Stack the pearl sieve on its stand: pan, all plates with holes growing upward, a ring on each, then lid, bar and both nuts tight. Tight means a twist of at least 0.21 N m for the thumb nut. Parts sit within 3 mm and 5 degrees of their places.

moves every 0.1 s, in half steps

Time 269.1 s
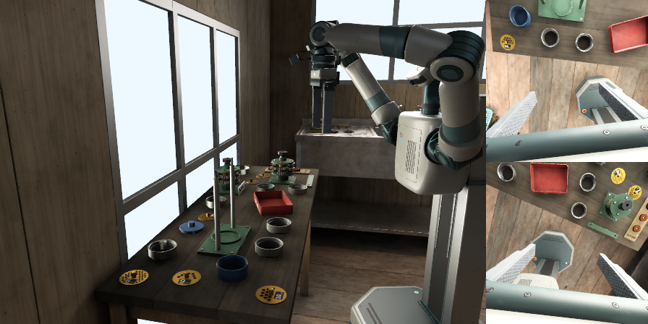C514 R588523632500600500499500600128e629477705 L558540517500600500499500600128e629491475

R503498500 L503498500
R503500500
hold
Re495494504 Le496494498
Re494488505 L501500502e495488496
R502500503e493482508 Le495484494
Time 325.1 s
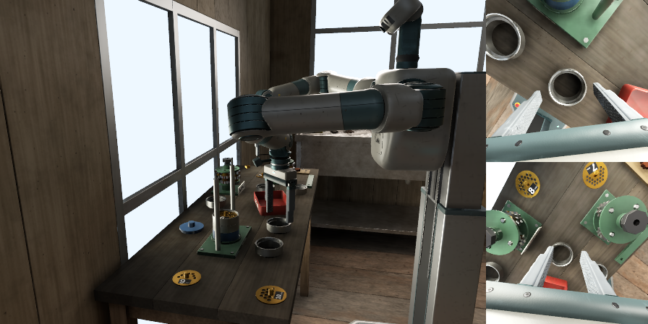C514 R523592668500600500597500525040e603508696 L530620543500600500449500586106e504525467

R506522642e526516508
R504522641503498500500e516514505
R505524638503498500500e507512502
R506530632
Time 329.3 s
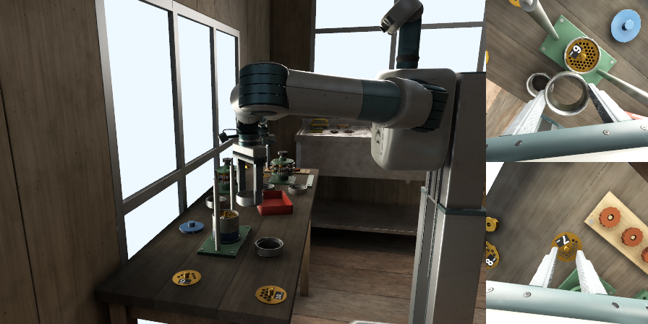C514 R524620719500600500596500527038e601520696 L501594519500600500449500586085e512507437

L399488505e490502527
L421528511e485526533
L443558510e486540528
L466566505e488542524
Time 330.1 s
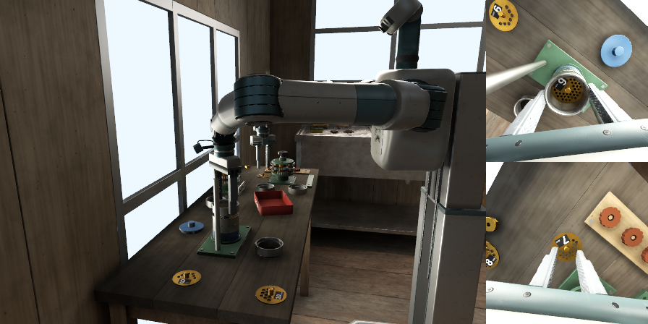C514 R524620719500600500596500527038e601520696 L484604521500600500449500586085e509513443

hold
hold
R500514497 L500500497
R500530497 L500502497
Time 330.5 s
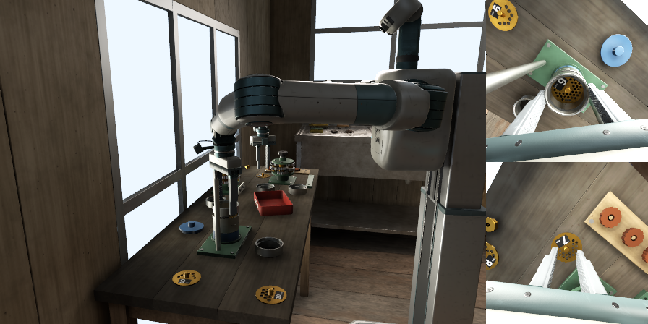C514 R524622719500600500596500527038e600521696 L484604521500600500449500586085e509513443

R500544497 L500506497
R500546497 L500510497
R500538497 L503512498
R502526499 L503510498
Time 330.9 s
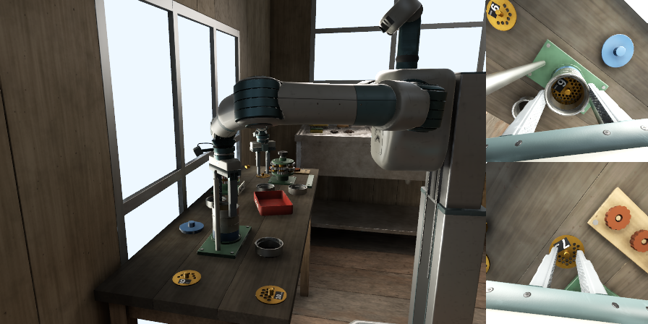C514 R524629719500600500596500527038e598524695 L484606521500600500449500586085e509514443

hold
hold
hold
hold
R502498496500500500462 L500500497500500500515
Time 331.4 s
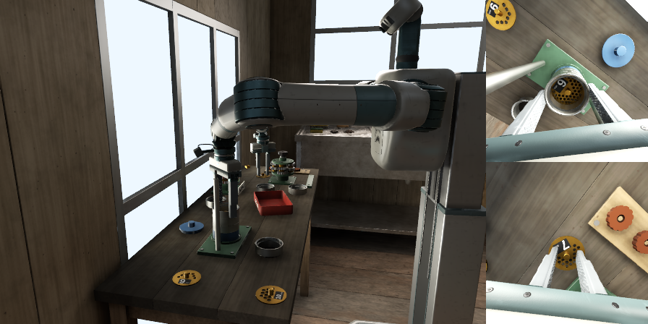C514 R524630719500600500596500527038e597525695 L484607521500600500449500586085e509515443

hold
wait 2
R502496499
hold
R502486499 L503488498
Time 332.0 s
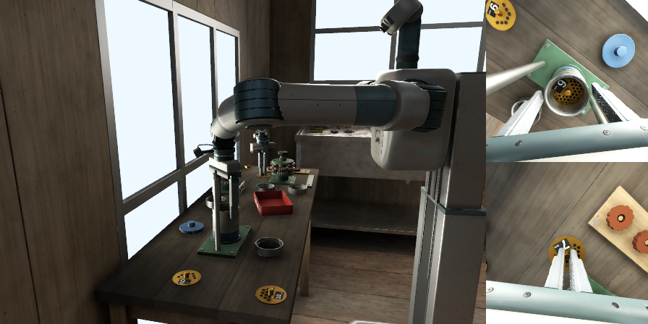C514 R524631719500600500596500527011e597525695 L484607521500600499449500586100e509515443

R502468496 L503474498
R498446484 L506450498
R493430463500502500500 L514424495
R483426436500504500500e503462500 L532416489e505474494
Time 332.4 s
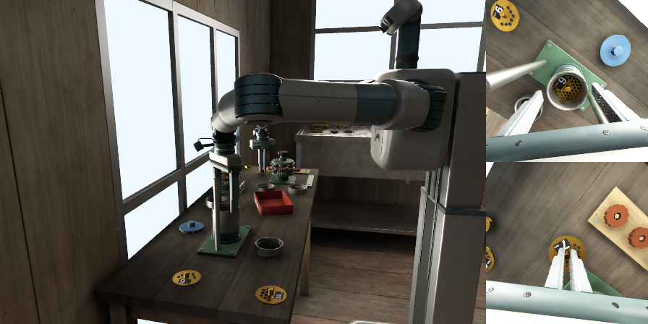C514 R524624717500600500596500527011e600522695 L485601521500600500449500586100e509511442

R473430406500506500500 L556426481e514456472
R466434383500508500500 L584458476e517464465
R462438371500510500500 L603490469e518478460
R461440370500510500500 L613524464502500499506e516502458
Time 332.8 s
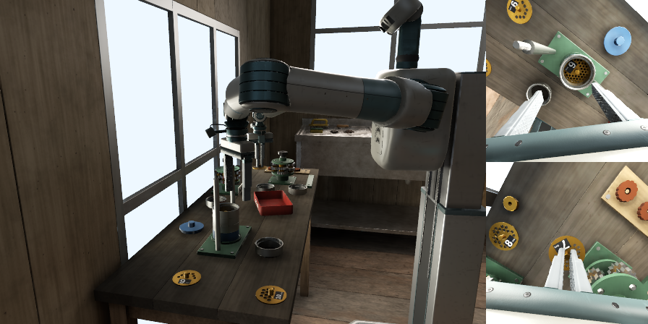C514 R519615703500600500597500523011e599516695 L494592518499600500449500586100e512505436

R463442368500510500500 L610550461e513524463
R463442368498510501500 L597572456
R463442368498510501500 L579590449
R460442368497510500500 L557598443
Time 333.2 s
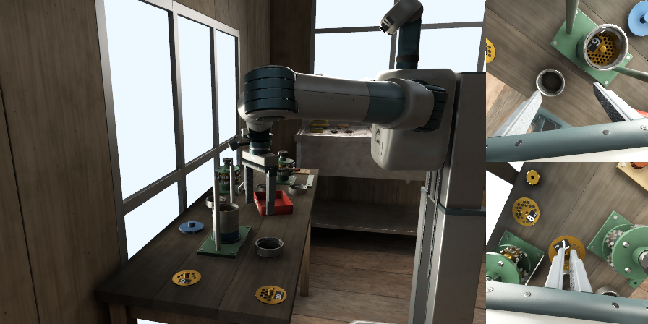C514 R512604678499600501599501517011e593511693 L513602511499600500449499586106e515511429

R462446367499510498500e430466465 L541598440
R460454365499510498500e422464458 L526586448
R460468361500510500500 L514566462
R461480360500510500500 L508544477
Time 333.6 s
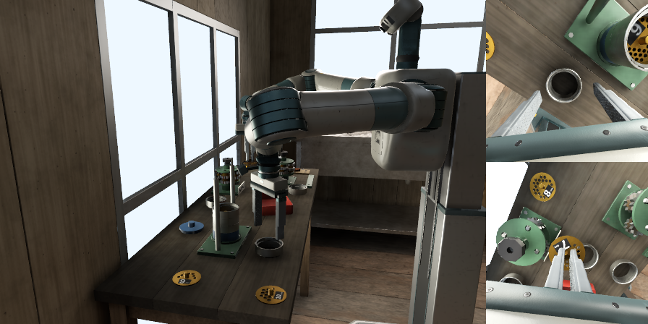C514 R505597656500600500599500511011e581505687 L518617503500600500449500586106e517520423

R458488359500510500500
R458492359498510501500
R458494359498510501500e409488430
R460492358498510501500e409486423
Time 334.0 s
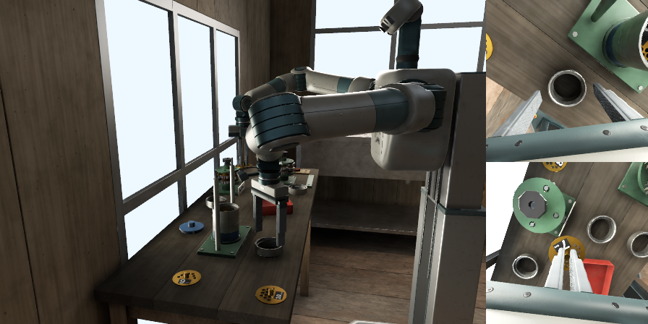C514 R498596633500600500600500505011e567503677 L518620501500600500449500586106e518522422

R460490358498510501500e408488416
R460492358500510500500e412490411
R458492359500510500500
R460492361500510500500
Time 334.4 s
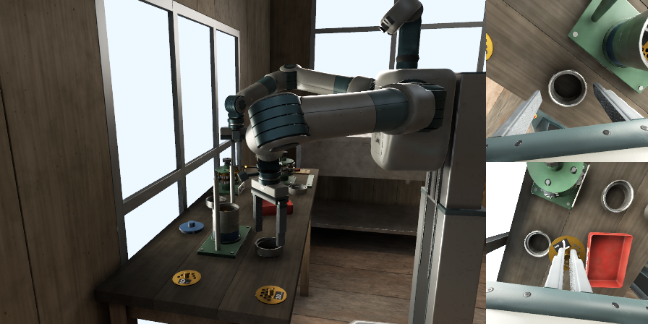C514 R491595610500600501600500499011e552500662 L518620501500600500449500586106e518522422

R460492361498510501500 L503498500
R461494360500510503500
R460494361500510503500e431500387
R458492359500510503500
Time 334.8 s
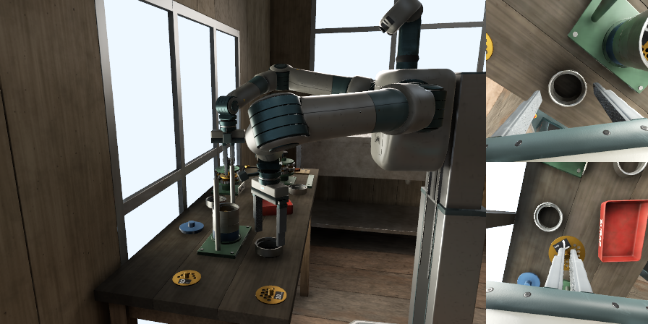C514 R484594587500600501600500493011e540501645 L518620501500600500449500586106e518522422

R458490359498510501500
R460492358498510501500
R462494361498510501500
R468494359498512501500
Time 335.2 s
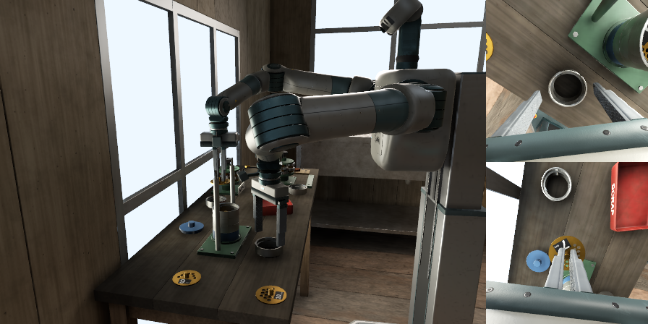C514 R477593563501600500599499487011e531502625 L518620501500600500449500586106e518522422

R479494357500512503500
R499496357501510502500
R521502360501510502500e483508383
R543508369498510501500e490504403
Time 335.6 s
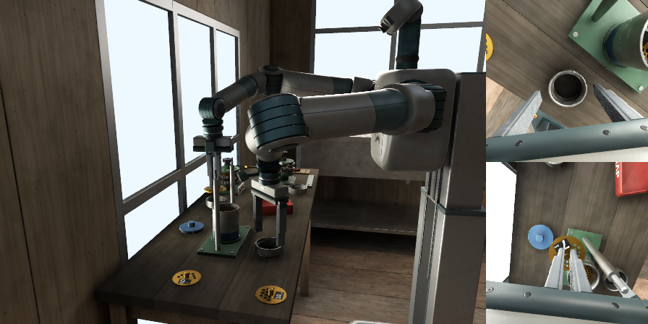C514 R475593539500600501598500481011e526504604 L518620501500600500449500586106e518522422

R556518384498510501500
R556526407498508501500
R542532439
R525528467
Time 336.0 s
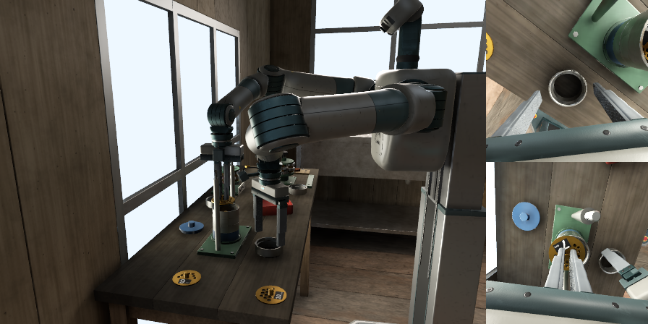C514 R483596523500600501597500476011e526504592 L518620501500600500449500586106e518522422

R513518488
hold
hold
hold
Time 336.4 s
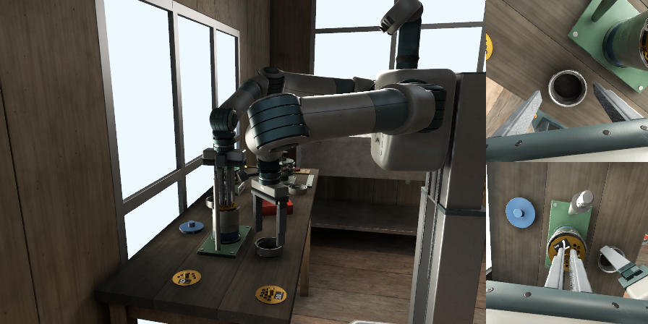C514 R485599520500600500597500476011e525506591 L518620501500600500449500586106e518522422

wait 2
R502496503 L502498503
R504496505
L504498505
R504498505
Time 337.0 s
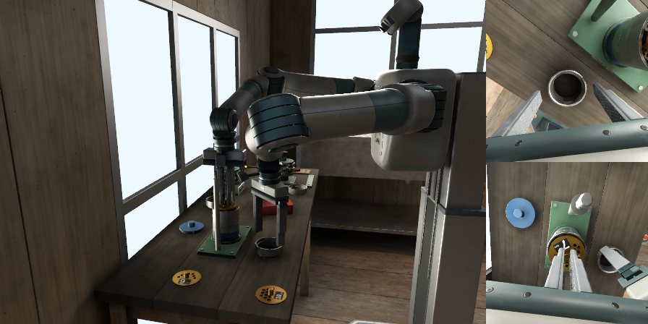C514 R485599521500600500597500476011e525506591 L518620502500600500449500586106e518522422

hold
hold
hold
R501500502 L501512502
R500502503 L501526502
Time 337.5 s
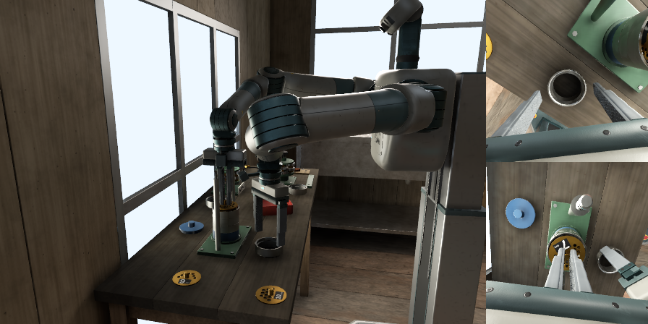C514 R485600521500600500597500476011e525506591 L518621502500600501449500586106e518523423

R500510503 L501538502
R502514503 L503542500e496522511
R504516502 L503534500e497520510
R504512502 L503524500e498512507
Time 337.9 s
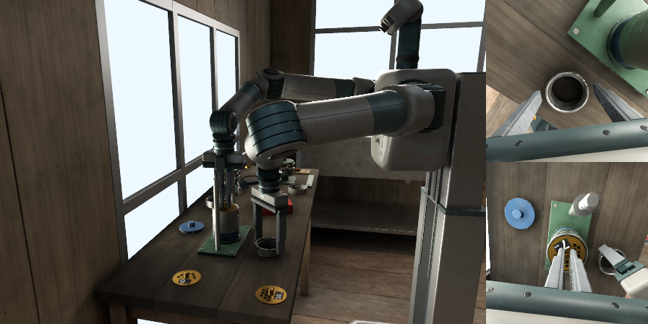C514 R484601521500600500597500476011e525507591 L518627502500600500449500586106e517526424

Le500510503
L501506502
L501500502
R501498502500500500517 L501498502498500501460
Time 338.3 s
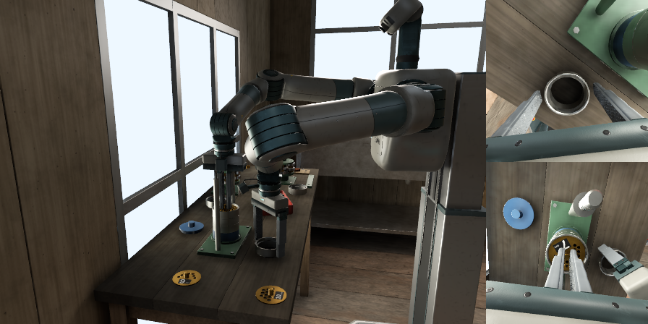C514 R484603521500600500597500476011e525508591 L518629502500600500449500586106e517527424

L503498500498500501460
L503498500500500500460
L503498500500500500490
R504488502 L501490502500500500490
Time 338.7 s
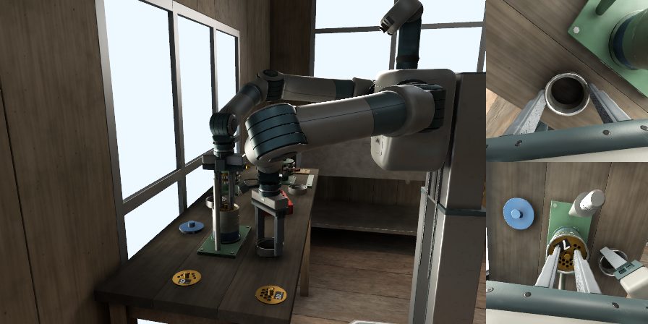C514 R484603521500600500597500476028e525508591 L518629502500600500449500586085e517527424

R504470502 L501474502500500500490
R499450508 L499446506
R490434520 L496416511
R475436543 L488390521
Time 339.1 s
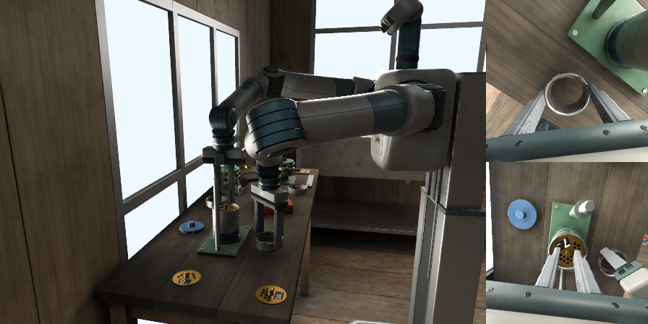C514 R484597522500600500597500476028e525504593 L518622502500600501449499586085e517523423

R456448575 L478378531e493422518
R446466602 L470376540e490420527
R443480621 L465376540e493420528
R453488632500500500510 L458384544
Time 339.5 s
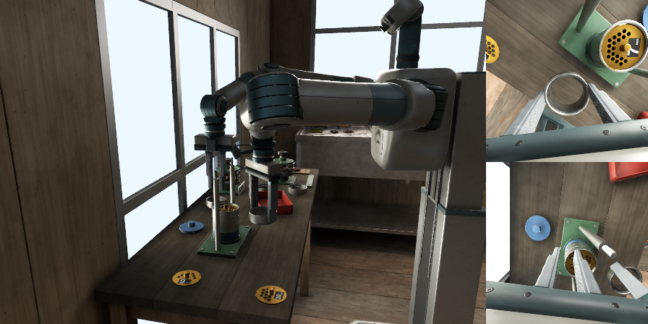C514 R477590533500600500597500476028e526502602 L514605507500600500449500586085e516510426

R469490637 L447400546
R484488641 L430424549
R497490644e526488603 L408450550
R505492645e531488603 L397474549
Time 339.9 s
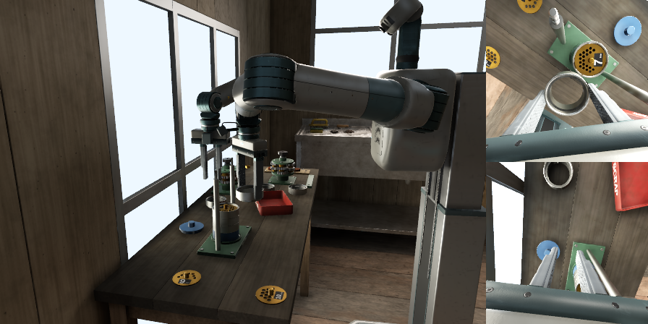C514 R471589559500600500597500476038e529501619 L502589515501600500449500586085e514503433

R509492644 L395494540
R511492643 L415516530
R513490642 L441540518
R513490642 L470554510
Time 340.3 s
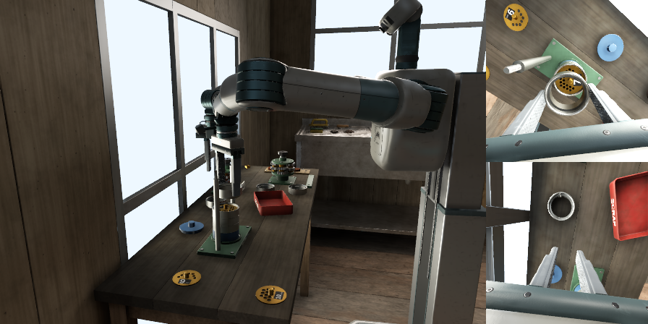C514 R472588583500600500597500476038e536499636 L486590521501600500449500586085e511505441

R513490642 L488554504e490530517
R513490642 L497538500
R513490642 L500520500
R514492644
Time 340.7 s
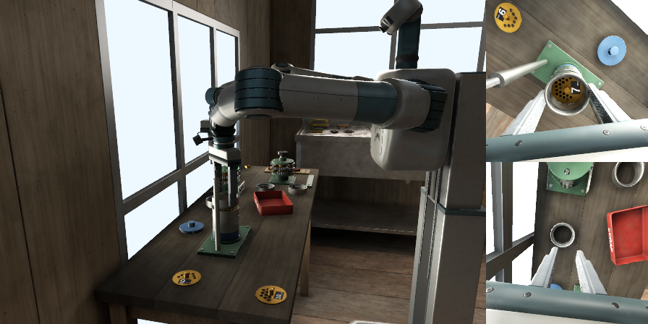C514 R473586606500600500597500476038e544500652 L484598521500600500449500586085e510509442

R511492643e546506563
R511492643
R512490641
R512492641 L503498498
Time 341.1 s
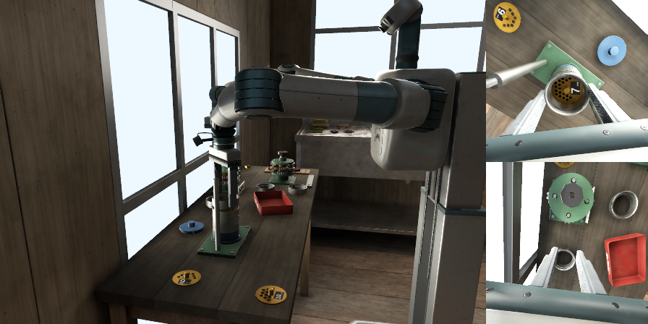C514 R475585630500600500597500476038e553501663 L484598521500600500449500586085e510509442

R512494641
R513496642
R513496642
R512504638e519520523
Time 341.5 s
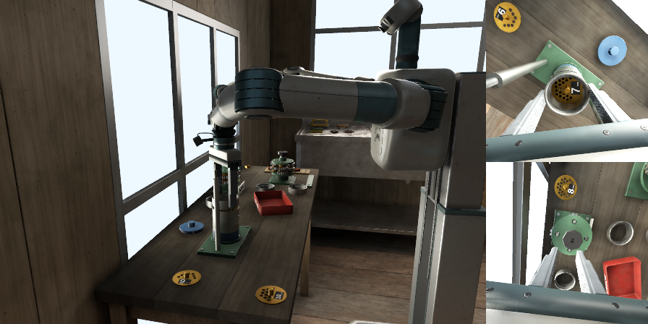C514 R476585654500600500597500476038e560503671 L484598521500600500449500586085e510509442

R512518628e512524516
R509542613e500534507
R509572600
R508596588
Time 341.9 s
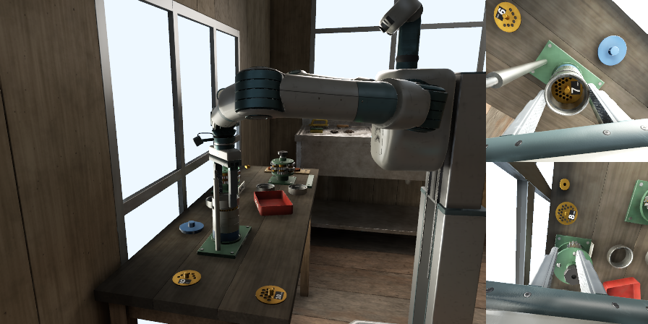C514 R477591674500600499597500476038e562508674 L485598521500600500449500586085e510509442

R508612578
R506614572
R506614565
R506598555
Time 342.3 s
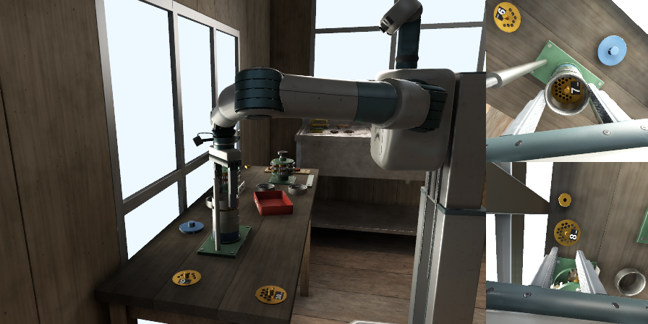C514 R478610687500600499597500476038e560521673 L484598521500600500449500586085e510509442

R505574541
R505544524
R503520510
hold
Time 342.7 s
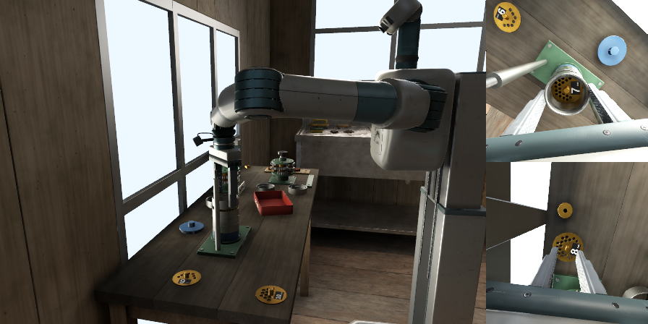C514 R478620693500600500597500476038e558528670 L484598521500600500449500586085e510509442

hold
hold
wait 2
R504496495
R504494492 L502498496
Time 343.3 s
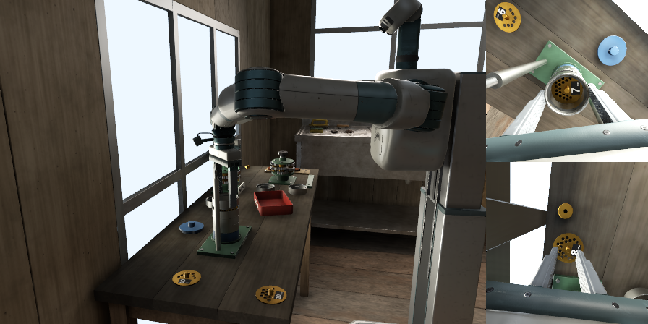C514 R478621693500600500597500476038e558528670 L484598521500600500449500586085e510509442

hold
hold
hold
R505514496 L500500497
R506530498 L500502497
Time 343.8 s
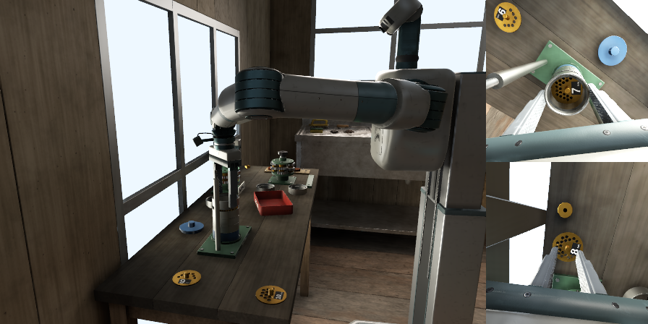C514 R478621692500600500597500476038e558528671 L484598521500600500449500586085e510509442

R506544498 L500506497
R503546498 L500510497
R503538498 L502512499
R505528496 L502510499
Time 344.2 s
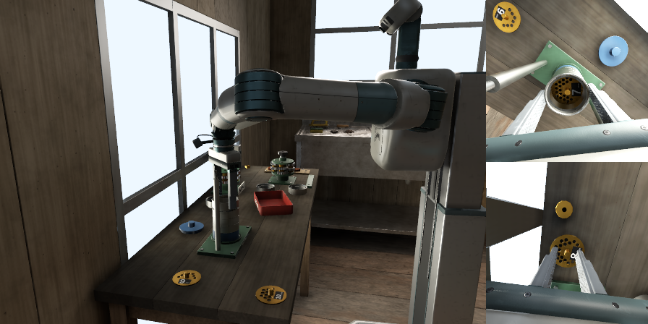C514 R479628693500600500597500476038e557533669 L484600521500600500449500586085e510510442

hold
hold
hold
R503498498500500500462 L503500498500500500515
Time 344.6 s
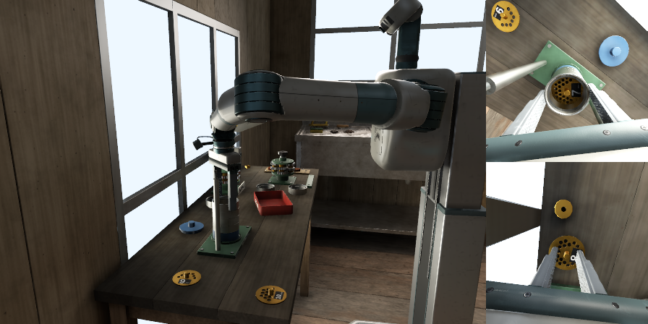C514 R479630692500600500597500476038e557534669 L484601521500600500449500586085e509511442

hold
hold
L500498497
R502494496 L500496497
R502478496 L502482499
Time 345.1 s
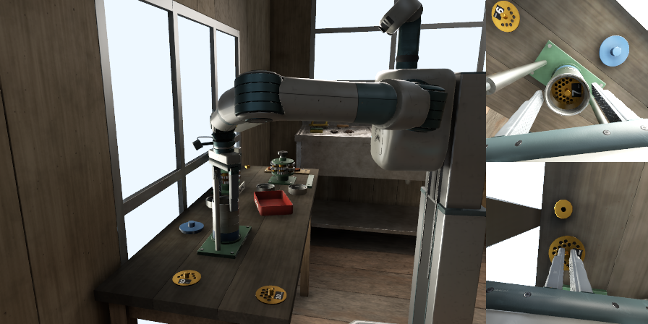C514 R479631692500600500597500476011e556535668 L484601521500600500449500586100e509511442

R502456493 L502464499
R504420485 L496442501
R503390473 L486432501
R503370463e513418518 L457440509e500484507
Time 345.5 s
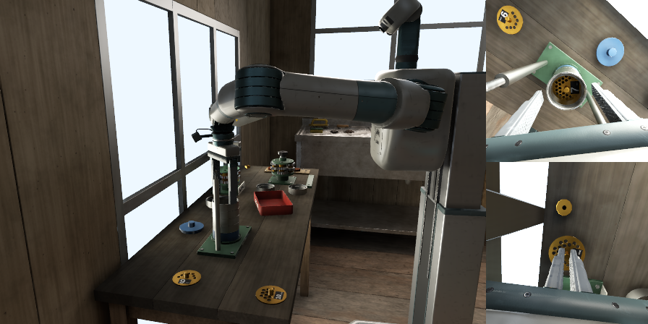C514 R479621691500600500597500476011e559527672 L483594521500600500449500586100e510507442

R501362457 L427462516e489488543
R499364448 L399484522
R498370437 L382496525500500500460
R498384422 L379506512498500501460
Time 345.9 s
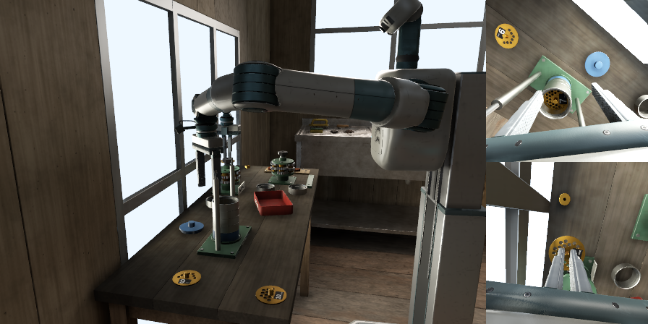C514 R478599683499600500597501476011e562513675 L469589525501600500449500586091e508507450

R498402407 L388516493500500503460
R497432388 L415526458500500503477
R496460369 L444532424
R493480359e468478467 L477538395
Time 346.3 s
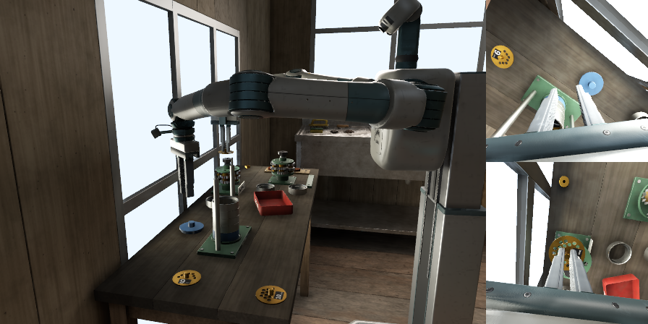C514 R477586666500600500597500476011e562505673 L453593521501600500449501586038e506511455

R494492353e460482460 L500540378
R494496353e457484455 L515540372
R495498355 L523540369
R494500358 L527540371
